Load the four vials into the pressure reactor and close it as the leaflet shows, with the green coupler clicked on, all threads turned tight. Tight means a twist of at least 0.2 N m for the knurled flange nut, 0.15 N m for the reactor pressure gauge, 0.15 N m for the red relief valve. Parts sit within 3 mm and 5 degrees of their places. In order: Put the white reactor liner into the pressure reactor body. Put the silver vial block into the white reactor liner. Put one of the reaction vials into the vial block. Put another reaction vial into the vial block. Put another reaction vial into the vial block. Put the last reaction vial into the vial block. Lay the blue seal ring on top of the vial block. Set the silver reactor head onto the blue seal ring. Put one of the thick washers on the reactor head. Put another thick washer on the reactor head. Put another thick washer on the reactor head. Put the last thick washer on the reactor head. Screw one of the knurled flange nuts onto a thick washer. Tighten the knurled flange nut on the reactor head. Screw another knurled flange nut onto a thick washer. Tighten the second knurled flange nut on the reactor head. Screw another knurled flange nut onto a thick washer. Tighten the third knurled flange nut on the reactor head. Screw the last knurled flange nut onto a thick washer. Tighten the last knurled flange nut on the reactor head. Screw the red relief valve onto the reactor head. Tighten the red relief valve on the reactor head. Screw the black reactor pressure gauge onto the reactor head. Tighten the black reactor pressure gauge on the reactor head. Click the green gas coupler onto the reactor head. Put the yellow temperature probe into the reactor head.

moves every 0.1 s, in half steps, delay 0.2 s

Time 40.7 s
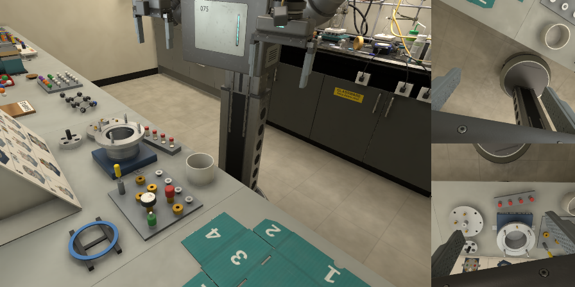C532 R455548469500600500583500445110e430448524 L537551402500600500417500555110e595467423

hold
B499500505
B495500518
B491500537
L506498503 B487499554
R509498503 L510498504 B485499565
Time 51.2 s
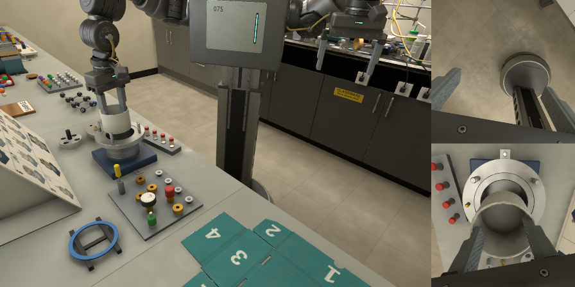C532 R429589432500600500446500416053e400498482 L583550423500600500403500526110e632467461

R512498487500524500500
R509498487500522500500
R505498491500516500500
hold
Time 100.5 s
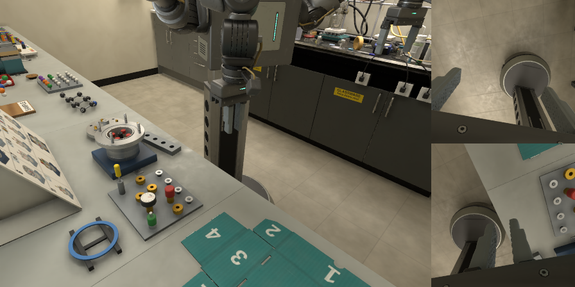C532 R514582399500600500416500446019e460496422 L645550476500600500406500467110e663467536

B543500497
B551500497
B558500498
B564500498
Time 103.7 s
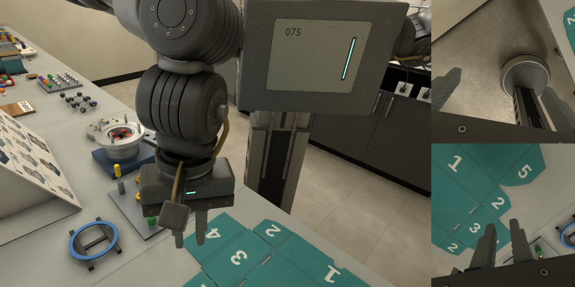C532 R489583319500600501401500484019e452496359 L641551336500600500400500507110e683467388

B500500411
B501500411
B500500412
B500500415
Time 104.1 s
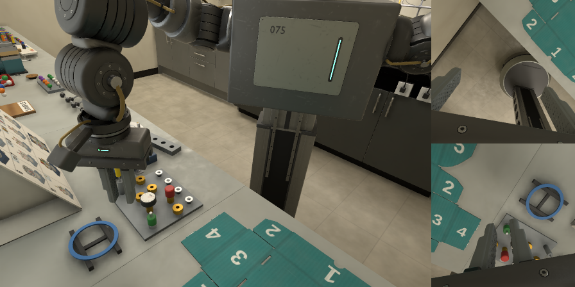C532 R460583341500600500400500509019e433496388 L611550321500600500405500531110e664467360

B500500418
B500500422
B500500427
B500500433
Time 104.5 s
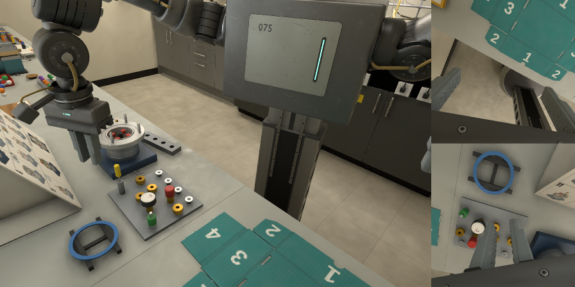C532 R435583372500600500406500535019e421496429 L575550313500600500417500555110e633467334

B500500439
R501500499 B500500445
B501500453
R503498497 L503500500 B501500461
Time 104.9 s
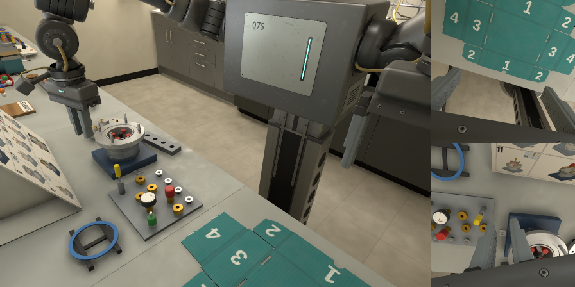C532 R423583396500600500414500551019e420496455 L551550313500600500428500569110e612467323

B500500470
B500500479
B500500488
R501500499 L506500500
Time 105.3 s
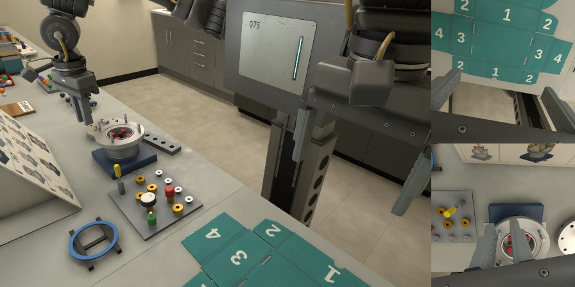C532 R419583409500600500419500559019e421496468 L538551314500600500435500576110e600467319

L504500498
R501500499
hold
hold
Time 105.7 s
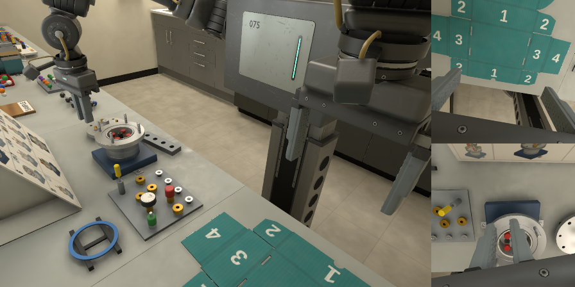C532 R419583410500600500419500559019e421496468 L538551314500600500435500576110e600467319

hold
R504506487500500500540
R509516470500502500540
R518532443500504500540
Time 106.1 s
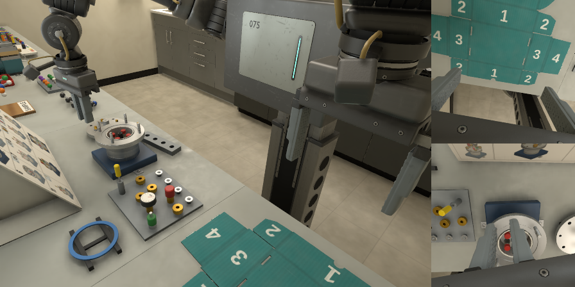C532 R419583410500600500419500559019e421496468 L538550314500600500435500576110e600467319

R524542421500504500540
R528550408500504500540
R531552403499504501540
R531554403499506501540
